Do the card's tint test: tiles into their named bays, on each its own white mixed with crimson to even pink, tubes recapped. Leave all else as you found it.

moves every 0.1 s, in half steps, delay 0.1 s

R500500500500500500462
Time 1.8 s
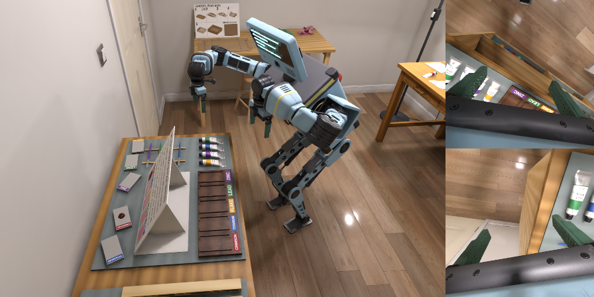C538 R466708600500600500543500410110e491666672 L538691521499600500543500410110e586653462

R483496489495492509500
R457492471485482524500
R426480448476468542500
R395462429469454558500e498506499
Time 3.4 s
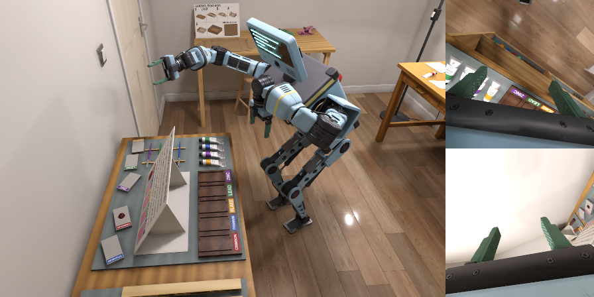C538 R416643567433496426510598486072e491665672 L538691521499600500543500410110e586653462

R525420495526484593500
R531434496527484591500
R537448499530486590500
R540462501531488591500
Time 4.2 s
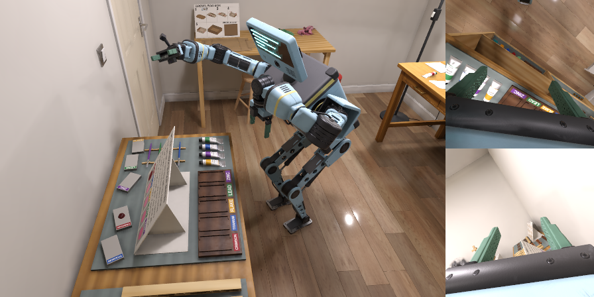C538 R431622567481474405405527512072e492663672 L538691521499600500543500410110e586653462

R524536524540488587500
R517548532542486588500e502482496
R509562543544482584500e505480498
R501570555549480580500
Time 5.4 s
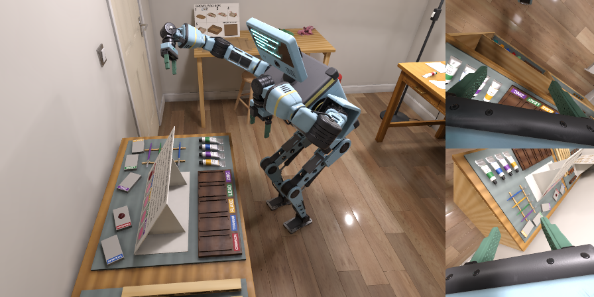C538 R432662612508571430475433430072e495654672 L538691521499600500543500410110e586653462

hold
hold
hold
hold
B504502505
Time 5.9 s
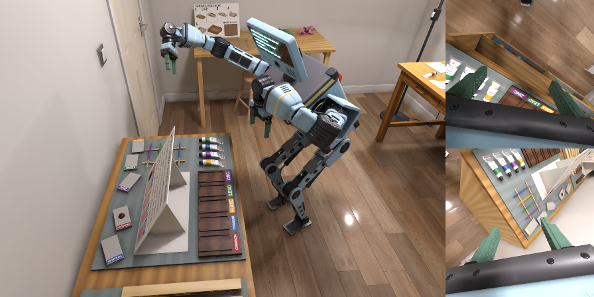C538 R432662614509573432477435428072e495653671 L538691521499600500543500410110e586653462

B513507516
B525514532
B536520547
B545525558
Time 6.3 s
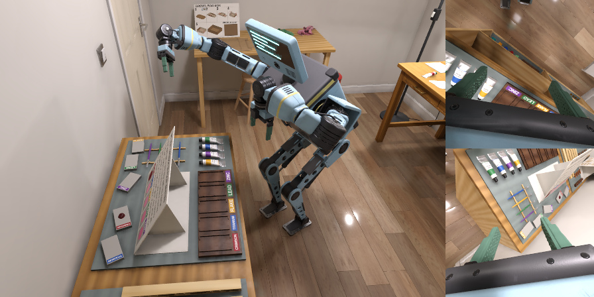C538 R428662601512572432480435427072e488653661 L539690514499600500548500412110e589652456

B550529564
B551530566
B550529565
B546527559
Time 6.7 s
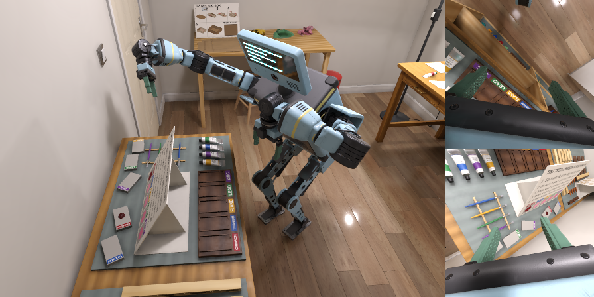C538 R417662544525573436494435424072e465653615 L542691480499600500563500423110e603653433

B538522549
B527515535
R502496509498500501500 B514508520
hold
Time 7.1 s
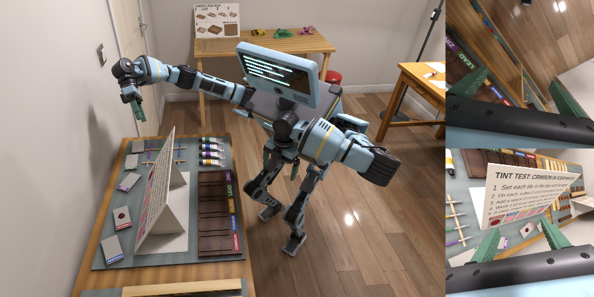C538 R417663497534573441506436424072e453653575 L551691452499600501574501433110e618653417

hold
hold
hold
R499502496
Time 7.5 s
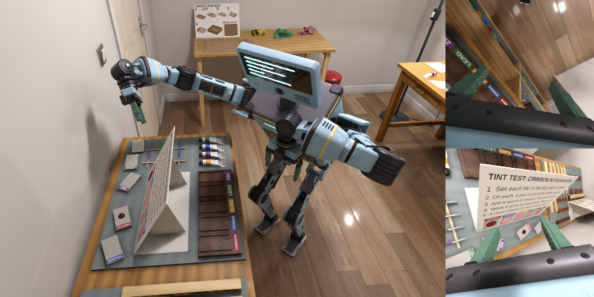C538 R418662496534573441507435424072e453653574 L552691452499600500575500434110e619653416

hold
hold
R490520516506514501500
R477542532514530501500
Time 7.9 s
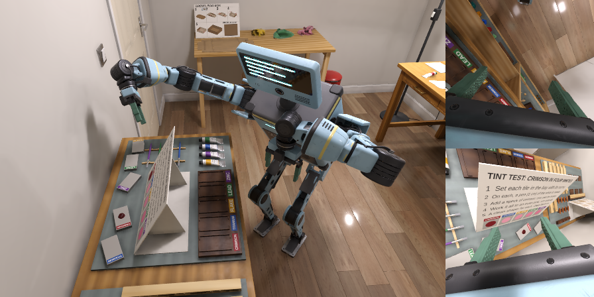C538 R418662496534573441507435424072e453653573 L552691452499600500575500434110e619653416

R464566553523546502500e490538573
R455582568528556503500e490554576
R451590576529562504500e493556573
R453590578532564505500e501540561
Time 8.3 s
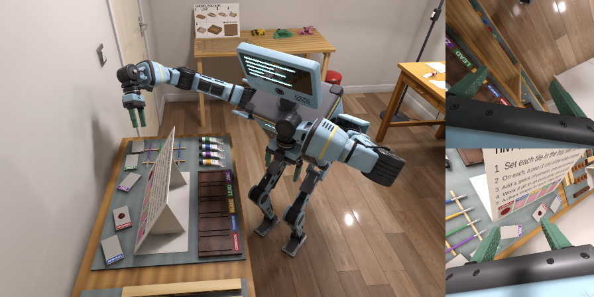C538 R411676506515582445482448417072e451661588 L552691452499600500575501434110e619653416

R453590578533564502500
R455588578530564496500
R458590578528564490500
R461590579527564486500
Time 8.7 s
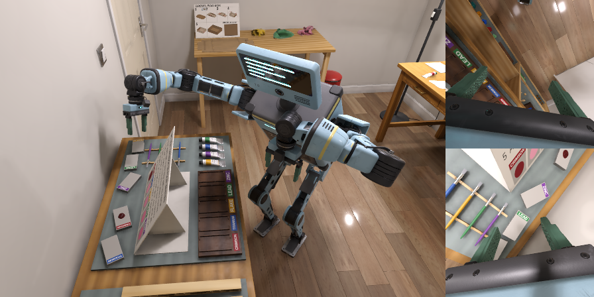C538 R400696523493593465443467425072e452668599 L552691452499600500575500434110e619653416

R461590579527564483500
R463590577526562481500
R468584571524558482500
R473578561521552485500
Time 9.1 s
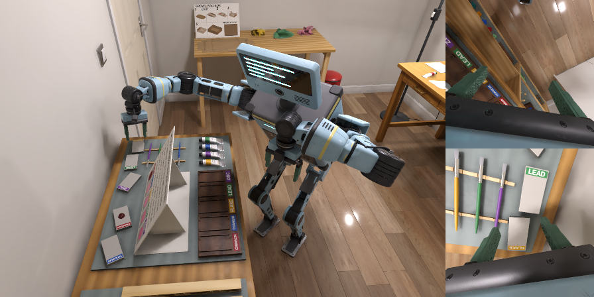C538 R392716540494599488411489456072e451673599 L552691452499600500575500434110e619653416

R482560541514534491500
R491538520507516496500
R498518507
hold
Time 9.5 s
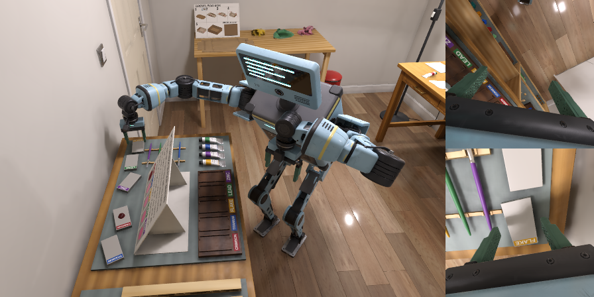C538 R388729550500600500402500482072e450676596 L552691452499600500575500434110e619653416

hold
hold
hold
R498510501e498498501
R500522503
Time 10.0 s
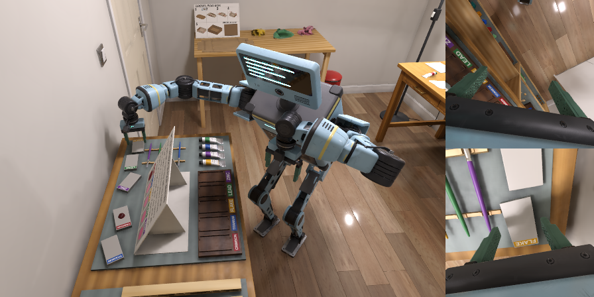C538 R388730550500600500402500482072e450676596 L552691452499600500575500434110e619653416

R500532503
R501536502
R500528500
R500516500
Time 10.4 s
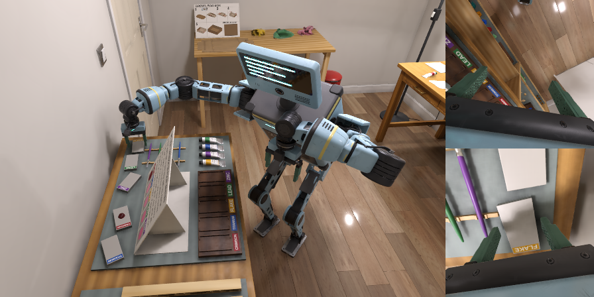C538 R388736550500600500402500482072e450678596 L552691452499600500575500434110e619653416

R500506500
R500502500
R500500500499500498495
R500500500
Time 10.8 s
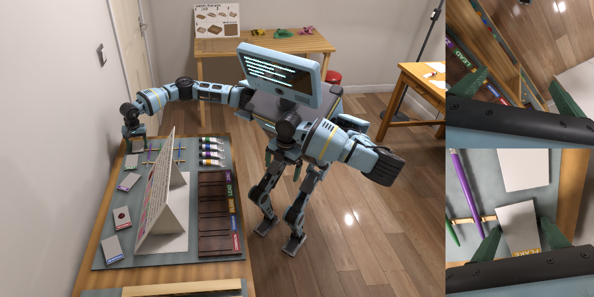C538 R388738550500600500402500482072e450679596 L552691452499600500575500434110e619653416

R500500500500500500495
hold
R500500500500500500495
hold
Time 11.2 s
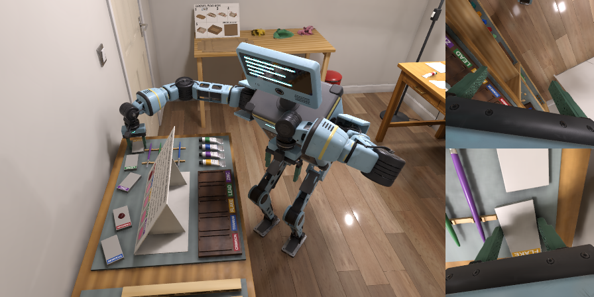C538 R388738550500600500402500482062e450679596 L552691452499600500575500434110e619653416

R500500500500500500495
hold
hold
hold
R500484500
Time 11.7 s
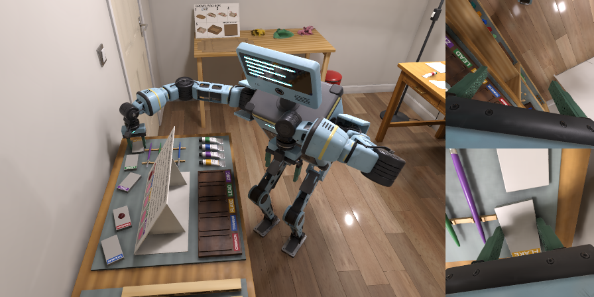C538 R388738550500600500402500482058e450679596 L552691452499600500575500434110e619653416

R500464500
R507444499
R520434496500496500500
R552444494501488502500
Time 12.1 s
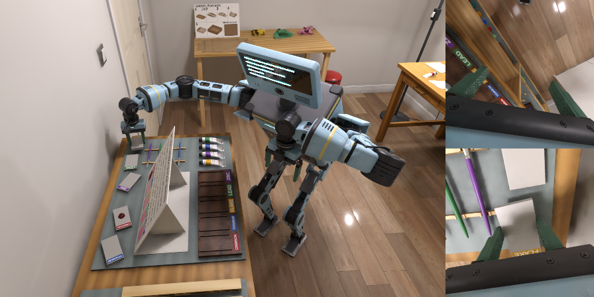C538 R389729550500600500402500481058e450677597 L552691452499600500575500434110e619653416

R585464490501480502500e519494557
R609476485500476500500e524500563
R618482483499474498500e522504555
R621484483500472497500
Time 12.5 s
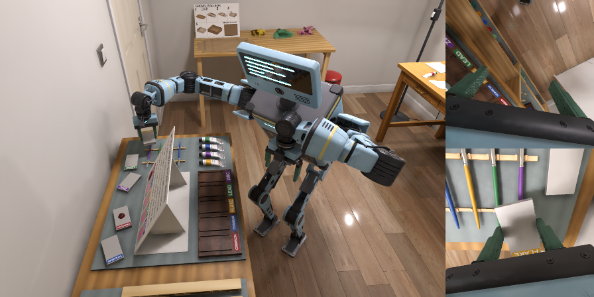C538 R408722548499600500406499467058e454675608 L552691452499600500575500434110e619652416

R623482482500472497500
R624484484500474497500
R624484481500472500500
R619486475500470500500
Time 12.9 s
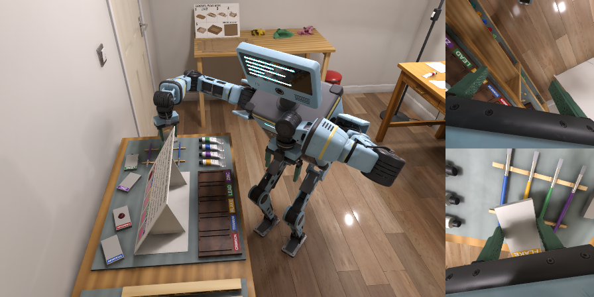C538 R434719544499600500414500448058e457677616 L552691452499600500575500434110e619652416

R616488464500466497500
R608494445500460497500
R599498429500454497500
R594500420500452497500
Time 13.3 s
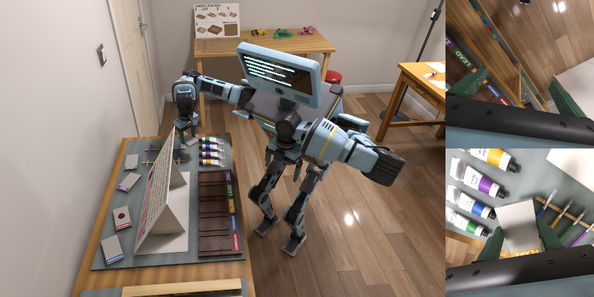C538 R458716534499600500432499427058e456675612 L552691452499600500575500434110e619652416

R591502415499452498500e474466399
R579504407499456498500e480464384
R563506397502462499500e485468375
R545508385499470498500e496476369
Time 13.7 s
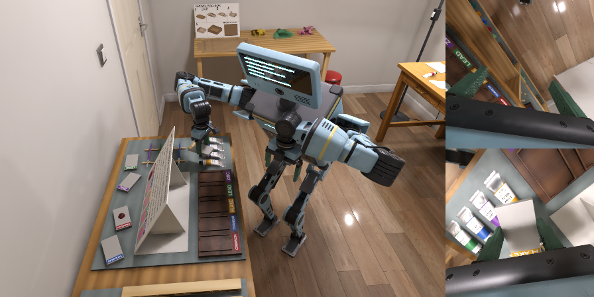C538 R476717515500600500460500408058e450668591 L552691452499600500575500434110e619653416

R533512380499474498500e504488372
R529512378499474498500e514494372
R529514378500474500500e522500376
R531514377499476498500e531500381
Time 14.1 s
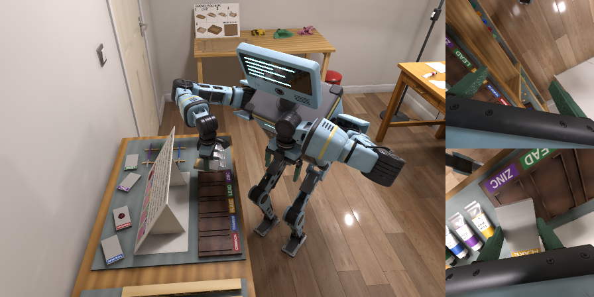C538 R483719490500600501479501402058e451665564 L552691452499600500575500434110e619653416

R529514378499476498500
R529512378498476501500
R529514381498476501500
R524520400499480498500
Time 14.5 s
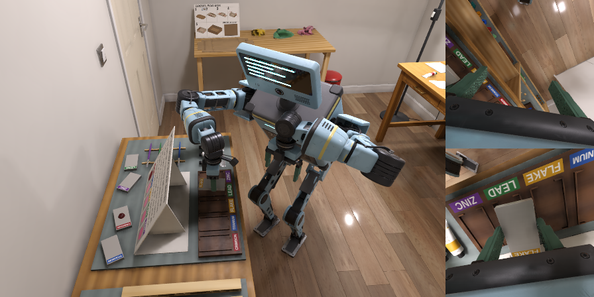C538 R489722464500600501497501400058e459666538 L552691452500600500575500434110e619653416

R517524424499484498500
R508524460
R503520485
R500514497
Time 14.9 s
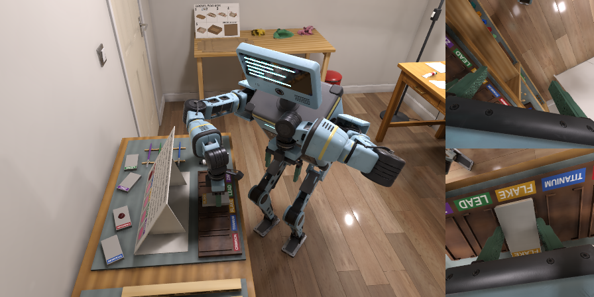C538 R492727451500600500506500400058e467670524 L552691452499600500575500434110e619653416

hold
hold
hold
R492502496494500505500
R485508494488500507500
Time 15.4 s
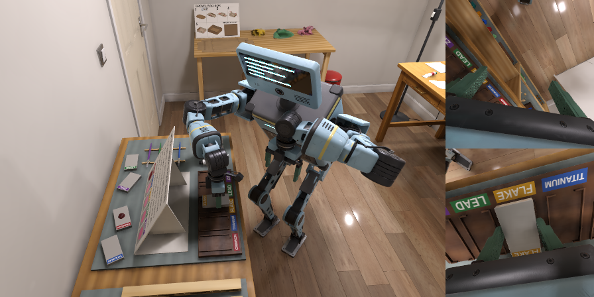C538 R492728451500600500506500400058e467671524 L552691452499600500575500434110e619653416

R484512493485500507500
R486514493487500506500
R492514496
R497512500
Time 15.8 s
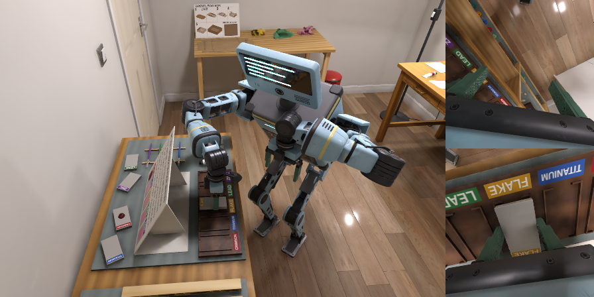C538 R489731449495599491507491401058e465672527 L552691452499600500575500434110e619653416

R501506502
hold
R504498505
R505500506
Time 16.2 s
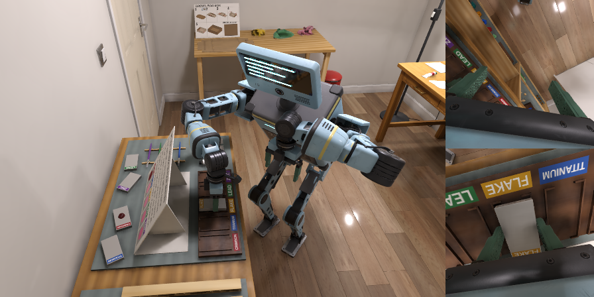C538 R489733449495599490507490401058e464672527 L552691452499600500575500434110e619653416

R503502503506500498500
R500504500512500495500
R500508497513500494500
R500508497512498495500
